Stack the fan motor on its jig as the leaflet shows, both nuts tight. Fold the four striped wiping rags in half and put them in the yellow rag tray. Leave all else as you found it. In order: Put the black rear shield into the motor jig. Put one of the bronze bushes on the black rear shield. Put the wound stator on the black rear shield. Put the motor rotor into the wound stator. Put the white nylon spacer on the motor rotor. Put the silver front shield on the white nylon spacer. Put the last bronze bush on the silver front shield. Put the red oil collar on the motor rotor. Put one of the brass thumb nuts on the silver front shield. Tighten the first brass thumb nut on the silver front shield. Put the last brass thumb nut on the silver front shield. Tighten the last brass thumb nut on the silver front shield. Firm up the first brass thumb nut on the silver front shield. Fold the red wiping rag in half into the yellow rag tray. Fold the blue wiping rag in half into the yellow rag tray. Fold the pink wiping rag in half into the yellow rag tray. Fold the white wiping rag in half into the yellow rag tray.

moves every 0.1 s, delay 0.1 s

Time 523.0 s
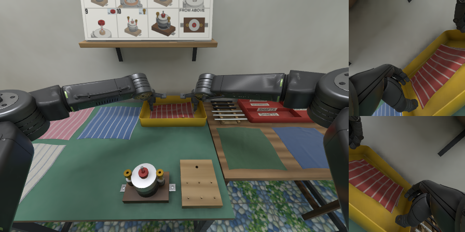C541 R524592377500599514499486599044t512511605i517568605m503568606r490568602l477570592e582535301 L475592378500599514501514401043t512488604i518433605m503432605r489432602l477430592e415546301 E500540

hold
R500500500 L501500499
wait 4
B500503500
B500511500
B500522500
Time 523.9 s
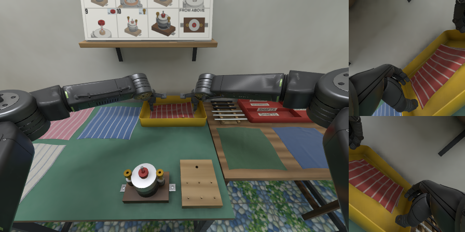C541 R524593378500599514499486599044t512511605i517568605m503568606r490568602l477570592e581535301 L475593378500599514501514401043t512488604i518433605m503432605r489432602l477430592e415546301 E500540

B500534500
B500544500
B500553500
B500560500
B500565499
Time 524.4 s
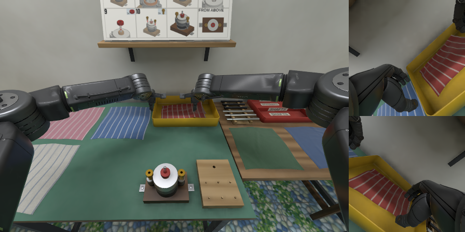C541 R524593378500599514499486599044t512511605i517568605m503568606r490568602l477570592e581535301 L475593378500599514501514401043t512488604i518433605m503432605r489432602l477430592e415546301 E500540

B500568499
B500569500
B500567500
B499562500
R501499499 B499556500
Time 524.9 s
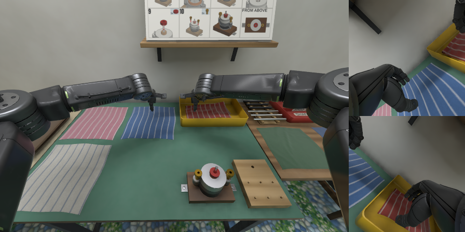C541 R525593378500599514499486599044t512511605i517568605m503568606r490568602l477570592e582535301 L475593378500599514501514401043t512488604i518433605m503432605r489432602l477430592e416546301 E500540

B500548500
B500539500
B500528500
B500515500
hold
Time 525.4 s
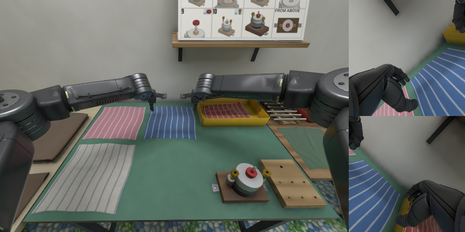C541 R525592378500599514499486599044t512511605i517568605m503568606r490568602l477570592e583535300 L476593378500599514501514401043t512488604i518433605m503432605r489432602l477431592e417546301 E500540

hold
hold
hold
hold
hold
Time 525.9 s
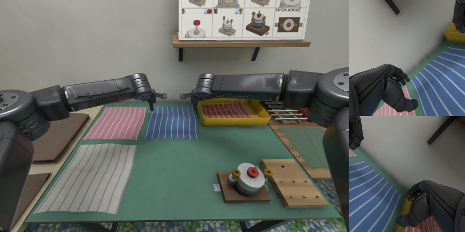C541 R524593378500599514499486599044t512511605i517568605m503568606r490568602l477570592e581535301 L475593378500599514501514401043t512488604i518433605m503432605r489432602l477430592e415546301 E500540

hold
hold
R500505499499500500500 L500504500499500500500
R499511500497500500500 L499510501497500500500
R498519501495500500500 L498519502495500500500
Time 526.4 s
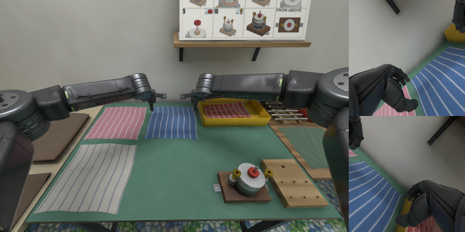C541 R524593378500599514499486599044t512511605i517568605m503568606r490568602l477570592e582535301 L475593378500599514501514401043t512488604i518433605m503432605r489432602l477430592e416546301 E500540

R497525502494500500500 L497525503494500500500
R497529502493500500500 L497529503493500500500
R497531502493500500500 L497531503493500500500
R497531501 L498531502495500500500
R498530501496500500500 L499530501496500500500
